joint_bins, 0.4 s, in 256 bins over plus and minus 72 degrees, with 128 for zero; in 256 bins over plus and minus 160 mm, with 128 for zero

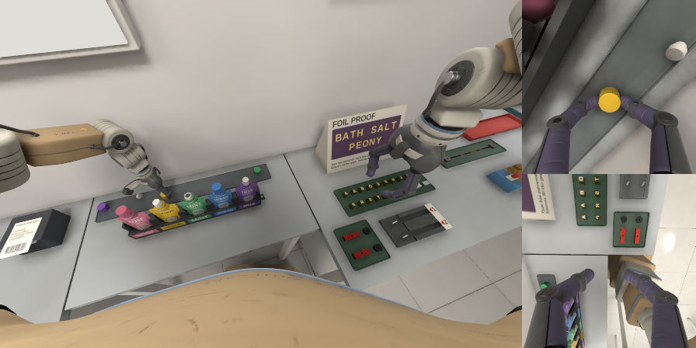R joints 122 44 -103 129 -83 23 -22, 308 -277 300, 0 0 -100, -96 -26 0, 41, tips 0 -29 146, 0 28 147. L joints 78 39 -112 67 -59 2 -3, 424 388 28, 0 0 -100, 55 84 0, 26, tips 0 23 146, 0 -20 147. Torso joints 587. Base. Head 0 55. Camera 90 0 646, 57 0 -82, 0 -100 0

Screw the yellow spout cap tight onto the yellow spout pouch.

128 128 128 128 128 128 128 82 128 128 128 128 128 128 132 131 127 134 125 128 140 21 128 126 128 128 129 128 128 128 128 128 128 128
